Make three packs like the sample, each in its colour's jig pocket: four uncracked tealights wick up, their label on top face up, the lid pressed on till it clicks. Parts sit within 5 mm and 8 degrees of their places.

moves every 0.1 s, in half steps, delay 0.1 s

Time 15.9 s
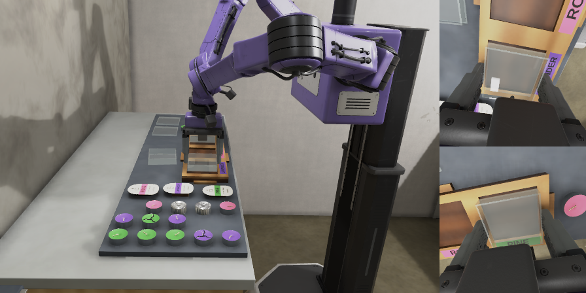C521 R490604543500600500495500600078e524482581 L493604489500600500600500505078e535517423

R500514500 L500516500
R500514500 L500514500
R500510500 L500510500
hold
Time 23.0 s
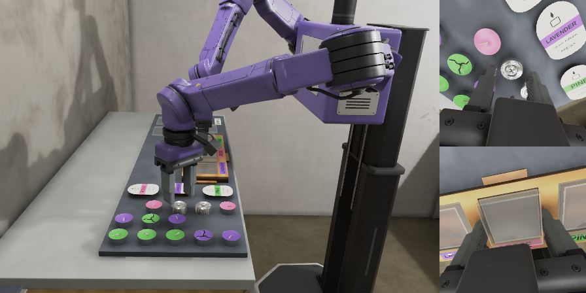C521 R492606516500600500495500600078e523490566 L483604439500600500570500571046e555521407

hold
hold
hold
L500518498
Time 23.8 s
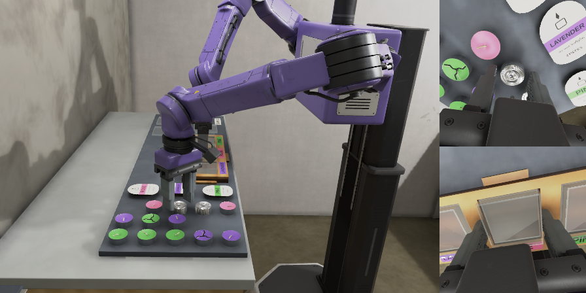C521 R492607516500600500495500600078e522492566 L482609438500600500570500571046e554522407

hold
hold
R500500502500500500510 L500500500500500500486
R500500502500500500508
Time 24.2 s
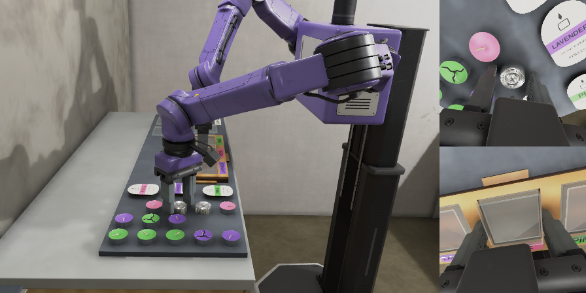C521 R492607516500600500495500600088e522492566 L483610438500600500570500571037e553523407

hold
R500500500
R500496500 L500496500
R500474500 L500474500
R500450500498500500500 L500448502502500502500
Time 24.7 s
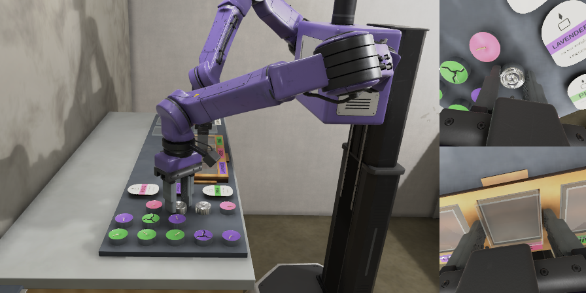C521 R492607516500600500495500600086e522491566 L482610438500600500570500571035e553523407

R500440496486500499500 L500426508512504507500
R500444494472498499500 L499418516522508511500
R500452492458498496500 L499418528533512516500
R498456494452498496462 L498422540539516518500
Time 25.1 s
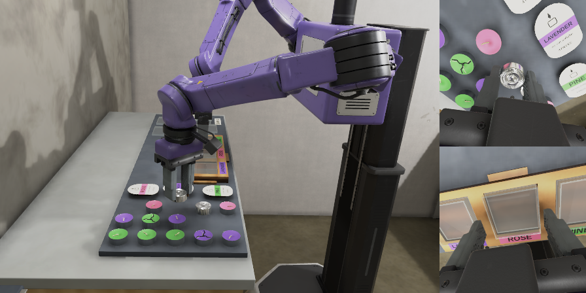C521 R492599516500600494495506600086e523487572 L482601439497600505571499570035e558521406

R496456494448500496500 L500430554543516520500
R496456496448498496500 L501438568545518520500
R496454500448498496500 L502450578545518520500
R494456504448498496500 L504460586545518520500
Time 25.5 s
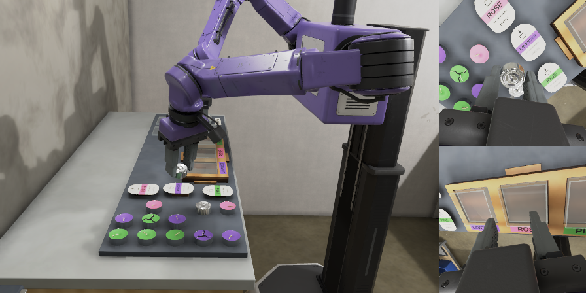C521 R491591515502593464495536593048e519487594 L482588448488595530578491561035e567523402

R492458506446498496500 L504468590545516522500
R490458510446500496500 L504472592545516522500
R489460512446500496500 L504474592545516522500
R487460515448500496500 L506476590545516520500
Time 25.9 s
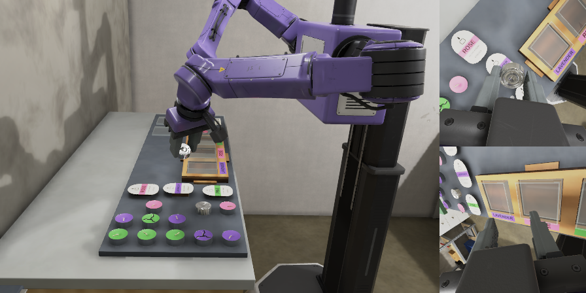C521 R490585515505581442495558581048e517494611 L483584461482585550584487552035e569525401

R485462517448498496500 L506476590545516520500
R485462517448498496500 L506476588545516522500
R485462513448498496500 L506474590545516522500e492526500
R488462507448500496500 L508474590545516522500
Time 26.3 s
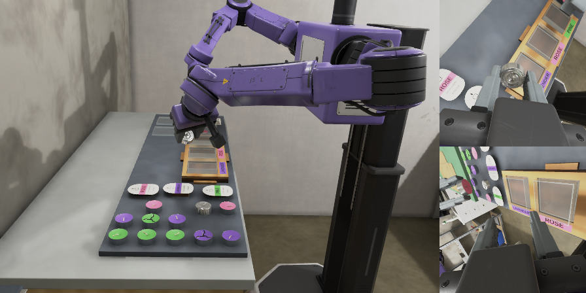C521 R488579517507562422496579562048e517510630 L484580475479568571590486541035e570527401

R490464498446500496500 L508474588545516520500
R493466488446500496500 L510474587547516520500
R495472482446498498500 L508472586547516520500
R497476480446498498500 L508474584545516522500
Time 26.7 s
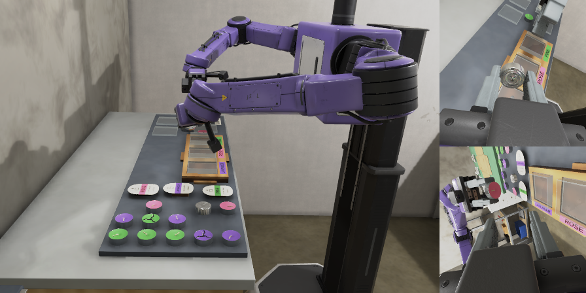C521 R487573518508537408498593537048e520529639 L485575489479546586595488529035e567531401

R501480480446498496500 L508474578545516522500
R501482484448500496500e518610493 L509476568545518522500
R501486488462500496500e514582491 L509478556545518520500
L508480542543516520500
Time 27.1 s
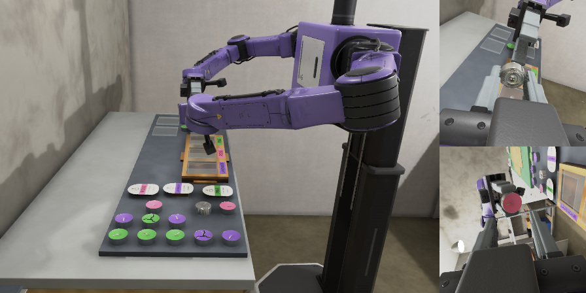C521 R486570515510510401499600510048e522546640 L486571502484521596598493518035e561536403

L505486526533510516500
L503492514
hold
hold
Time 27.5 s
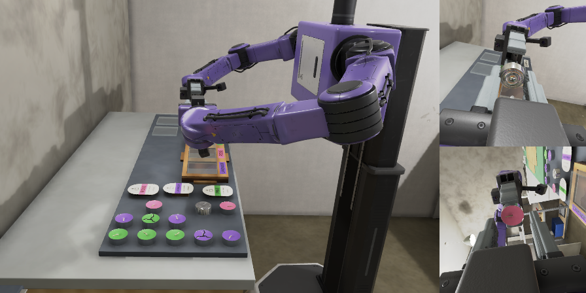C521 R486569514510501400500600501048e523552639 L487569507490501599599500510035e557543406

hold
hold
R501500482
R502498466
R502498464
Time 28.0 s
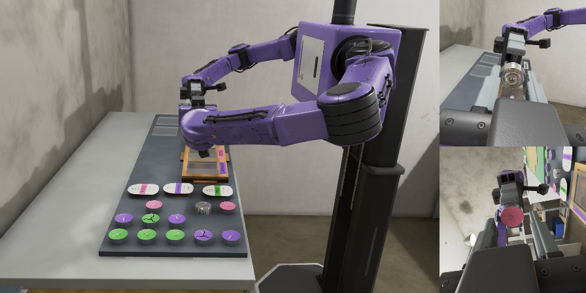C521 R486569514510500400500600500048e523552639 L487568508490500599599500510035e557543406

R501500474
R503500486
R502500496
hold
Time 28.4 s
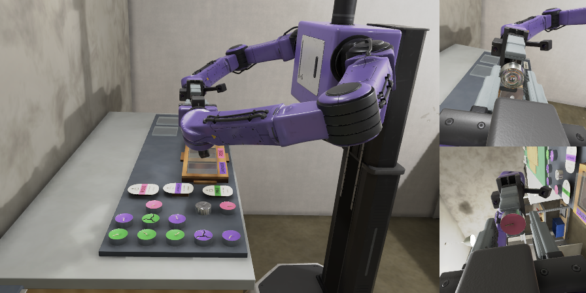C521 R486569509510500400500600500048e521552636 L487569508490500599599500510035e557543406

R500500500500500500485
hold
hold
hold
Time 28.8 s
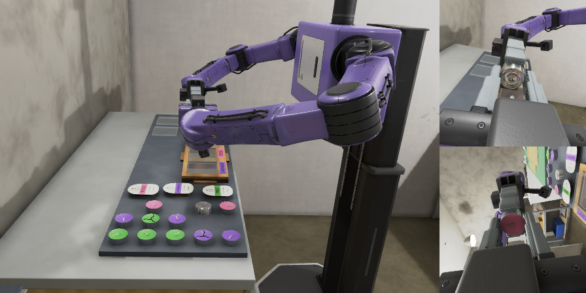C521 R487568509510500400500600500035e521553636 L487569508490500599599500510035e557543406

R500500500500500500497
hold
hold
L500498500500500500511
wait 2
L500500500
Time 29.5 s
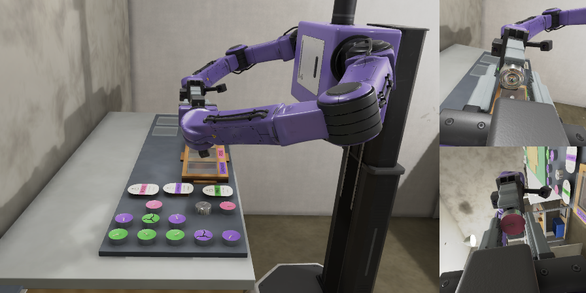C521 R487569509510500400500600500035e521553636 L487568508490500599599500510046e557543406

R502500506504500502500 L501502488498500498500
R501504516514498505500 L503504470494498496500
R501508526526494507500 L504506450484494491500
R501512530538492510500 L505510440475488487500
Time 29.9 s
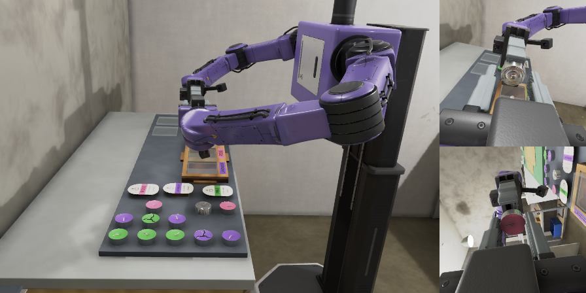C521 R487569510510504401499600504035e521551636 L487569505489502599599499511046e558542405

R503514532545492512500 L505514436467484480500
R505518532549492514500 L505516432461482478500
R507524532549492514500 L505520430459480476500
R511530531549492514500 L505522428459480476500
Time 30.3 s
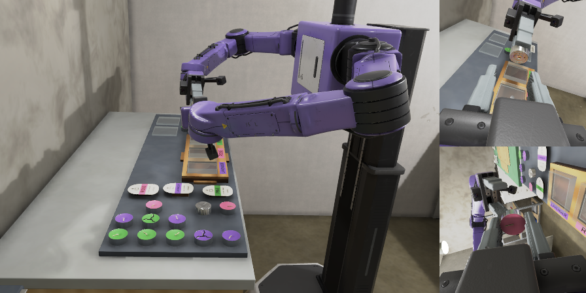C521 R487571515514528405492596527035e519538638 L488571495482521596598492520046e566537402

R515534523551490514500 L507524428461480476500
R519538513551490514500 L507526428461480476500
R522540505551490514500e484406449 L507526426459480476500
R522540499551492514500e483408435 L507526426459480476500
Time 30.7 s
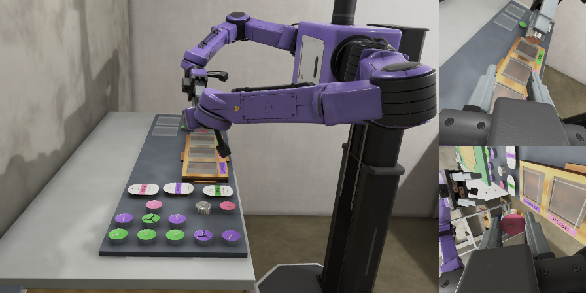C521 R490577518515553417482584551035e518522636 L489575484476543587593485533046e575533399

R522540497549492514500e485406425 L509526424459480476500
R518540497549492514500e488406413 L509526424459480476500
R516540499549492514500e494406404 L509526424459480476500
R514540503551492514500e499416398 L509526424459480476500
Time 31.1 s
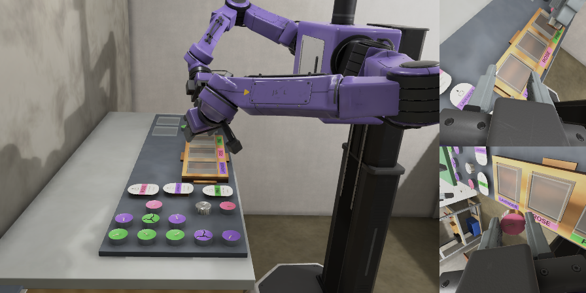C521 R493583517514574434474567570035e515508625 L491579472475564572587482546046e580532398

R512540505551492514500e503424392 L511526424459480476500
R510542506551492514500e507434388 L511524424459480476500
R508540506549492514500e511442384 L514524423459480476500
R504538508549492514500 L514524423459480474500
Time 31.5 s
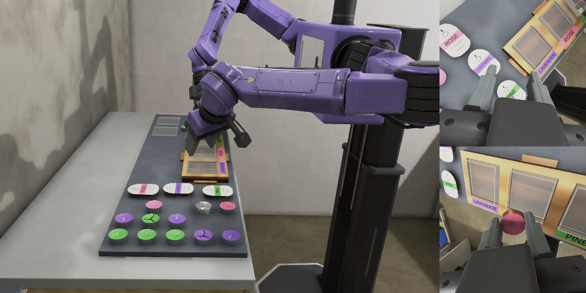C521 R495590518510590458466543584035e515496609 L492583460477581554579483559046e582531398

R502534508549490514500 L514526423459480474500
R502532510549490514500 L513530427457482474500
R500530510545492512500 L513538433457482476500
R500530510540494512500 L513548443457482476500
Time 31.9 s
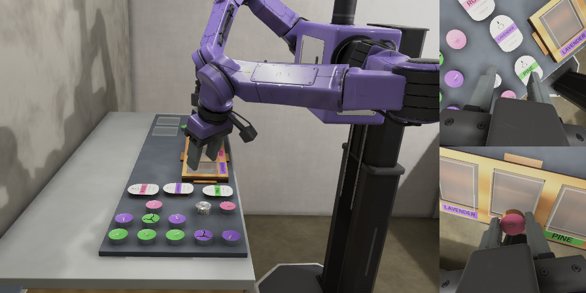C521 R495596519504599484459516590035e518489591 L494587447484593532569487571046e581530398

R500528508530496507500 L510556454459480476500
L510560466459480476500e444498509
R500508502508498502500 L507562478465482478500
L504564490475488485500
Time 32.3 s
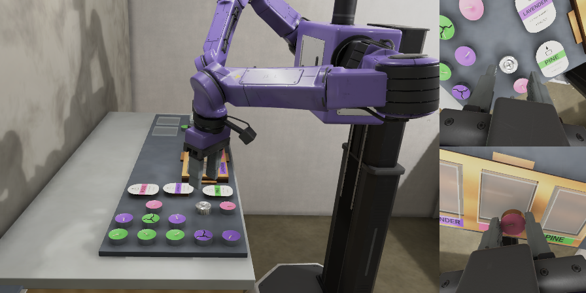C521 R495599520500600500457500590035e520488578 L496596440495599509560496580046e575529399

L504554496484494491500
R500500500 L502536498
hold
hold
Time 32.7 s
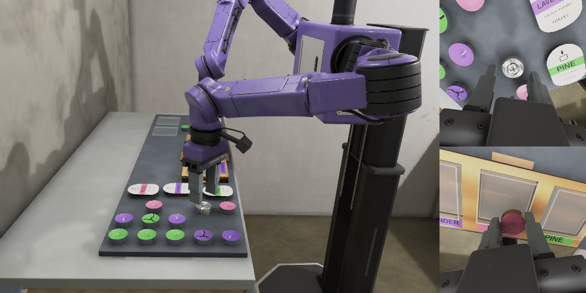C521 R495600520500600500457500590035e520488577 L497604439500600500557500582046e569530401

hold
hold
R500506502 L500518502
R502514500 L498536502
R502522500 L498540502
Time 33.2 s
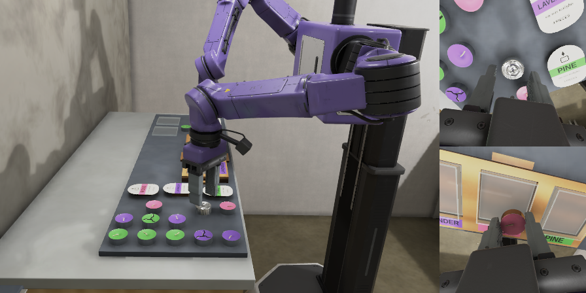C521 R495600520500600500457500590035e520489577 L496606439500600500557500582046e568530401

R502526500 L498530502
R504522506
R508512510
hold
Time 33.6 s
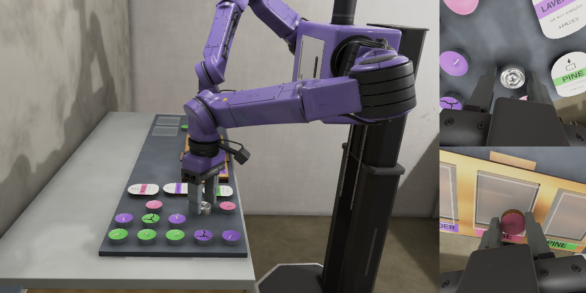C521 R496604521500600500457500590035e519490576 L496610439500600500557500582046e567531401

R506500506
hold
hold
hold
R500500500500500500507 L500500500500500500486
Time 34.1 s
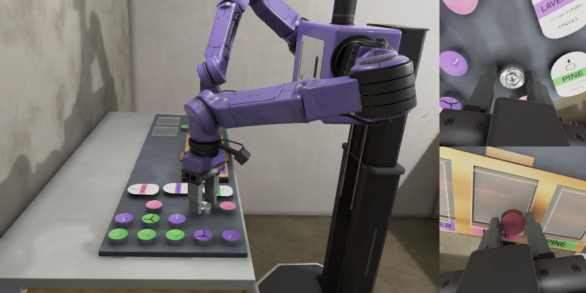C521 R497604522500600500457500590035e520489576 L496610439500600500557500582046e567531401

hold
hold
hold
R500486500 L502486500
R500460500 L502460500
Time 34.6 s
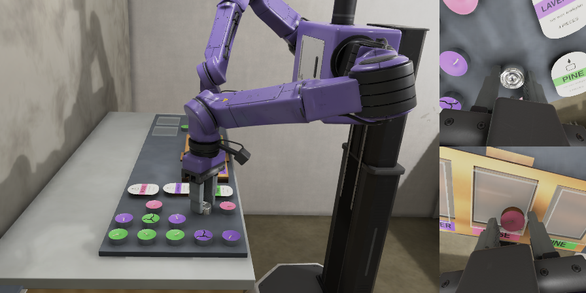C521 R496604522500600500457500590042e520490576 L496610439500600500557500582035e567531401

R500444498492502498500e508476542 L500436504506502504500
R502444496480504495500e499482568 L498424510516506509500
R500452496466506490500 L495422520525512515500
R500460494459506488500 L493426530533516518500
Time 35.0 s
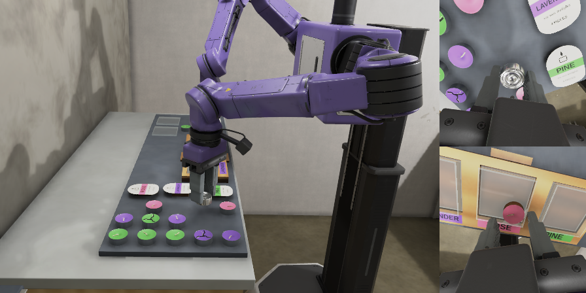C521 R496597521501600497457503590042e521487581 L496602440498600502558499582035e570529400

R496464494455508488506 L490430542537518522500
R494464494455508488500 L490436552539520522500
R492462494455508486500 L487444563539520524500
R490462496455508486500 L487454571539520524500
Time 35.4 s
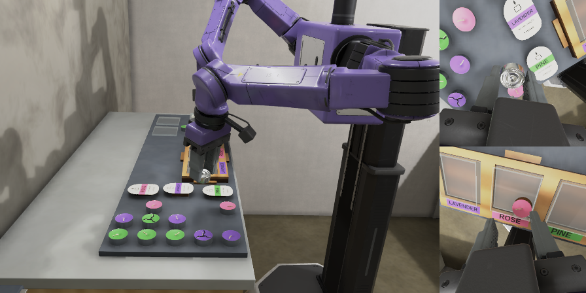C521 R496591520506596474462526589048e518488597 L495591445489597521566491575035e577530399

R486464499453508486500 L486464579541518524500
R484464501453508486500 L486472581541518522500
R482466503453508486500 L488476584541518522500
R480466503453510488500 L488476584541520522500
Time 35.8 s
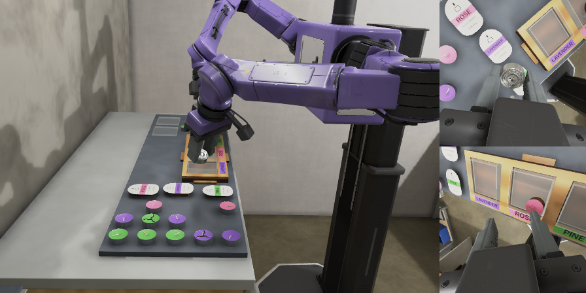C521 R494585520512586450468551580048e516496614 L493585457480588543575485565035e580530398

R478468505455510488500 L490478584541520524500
R478466503455510488500 L488476584541520524500
R478466501455508488500 L490478584539518524500
R478466499453508488500 L488476584539518524500
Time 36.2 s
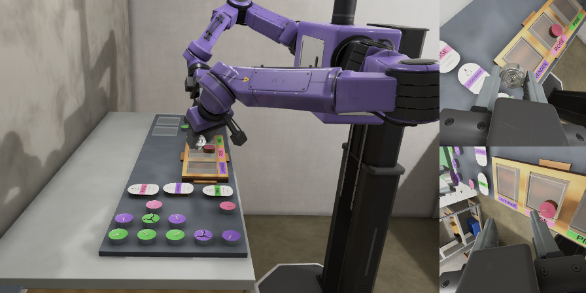C521 R491579520514568428477573564048e517512631 L491580472476571566584482551035e578531399

R480468493453508486500 L490476582541518524500
R482470489453508486500 L490476582541520524500
R487472483453508486500 L490476580541520524500
R489474479453508488500e505562516 L490476580539518522500e457522510
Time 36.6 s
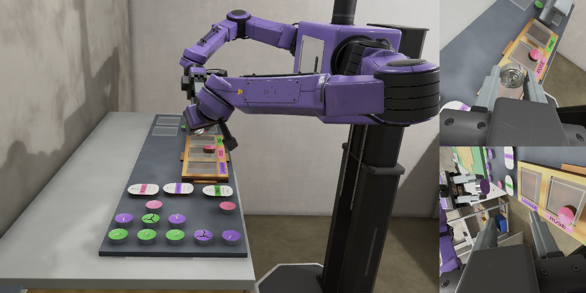C521 R488575519515549414485587547048e518522637 L489577483475555580590483540035e575531399

R493476480453510488500e511598517 L492476580539518522500e472518507
R497478480453510488500 L492476578541518522500e451534516
R497482482453510486500 L495476572541518524500e451538518
R497484486453508486500 L495478566541520524500e455546518
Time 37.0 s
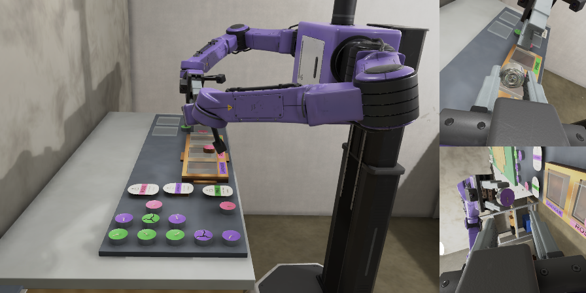C521 R487571516513525404493597524048e520536639 L488573496479534592596488527035e568535401

R497488488460508488500 L496478554541518524500
L498480544541518524500
R502496496486504497500 L499484530535514520500
R502498498
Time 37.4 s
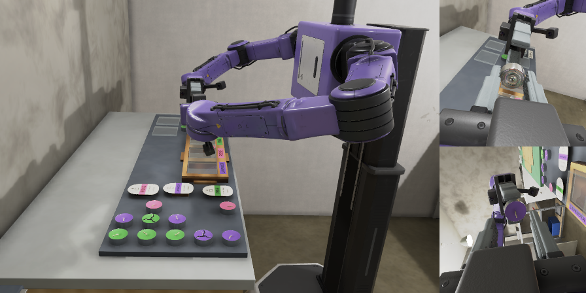C521 R486569514510503401500600503048e522549639 L487570506486511599599496514035e560542404

hold
L500498502504502502500
hold
hold
